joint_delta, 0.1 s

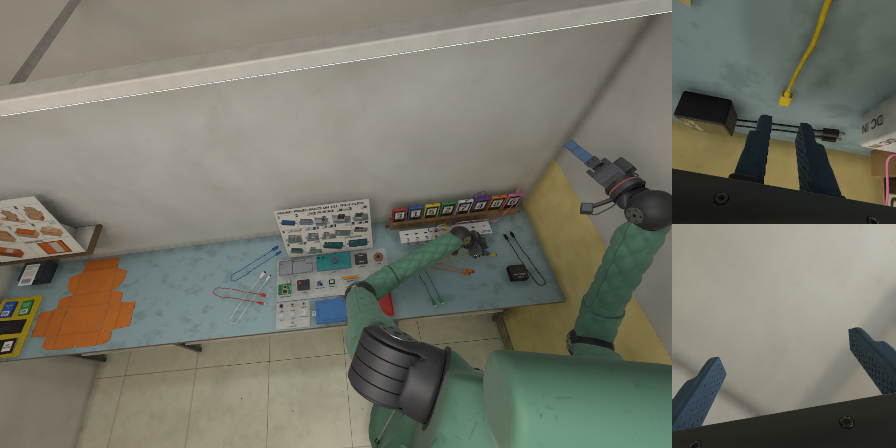R joints 37 6 -12 128 36 -77 -138, 758 -39 737, 75 65 -14, -42 62 66, 110. L joints 24 22 -43 82 59 -50 139, 789 16 58, 29 -64 -71, 91 41 0, 23. Torso joints 934. Base. Camera -2 228 1422, 42 30 -85, 42 -90 -11

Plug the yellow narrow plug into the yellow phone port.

L505483498479495506497500 B500500500
